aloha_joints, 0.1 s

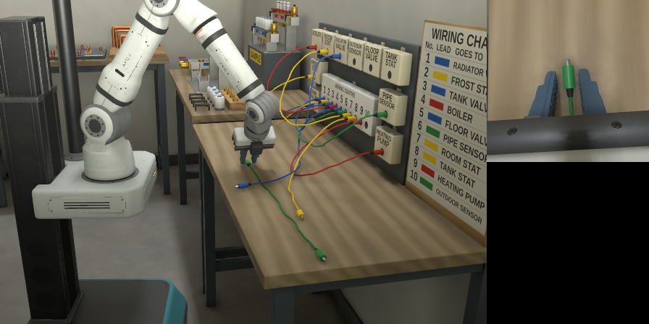R joints 18 25 117 33 62 -144, 466 -21 23, -14 56 -82, 97 23 -1, 23. Torso joints 333. Base. Camera 417 -1463 526, 2 94 -33, 100 -2 0
[0.320, 0.443, 2.047, 0.582, 1.084, -2.508, 0.21, 0.333, 0.000, 0.000, 0.000]

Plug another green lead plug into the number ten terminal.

[0.320, 0.454, 2.052, 0.586, 1.070, -2.517, 0.21, 0.333, 0.000, 0.000, 0.000]
